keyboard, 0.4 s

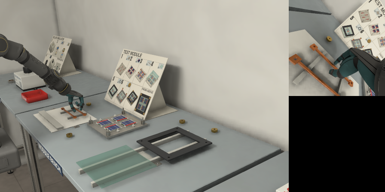R -376 542 1568, 0 100 -1, 84 1 54, 10, tips 13 23 104, 13 56 105, 5 36 63. Base. Camera 565, -2 30 95, 100 8 0

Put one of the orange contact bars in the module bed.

> x9 thumb 0 6 0 index 0 -7 0
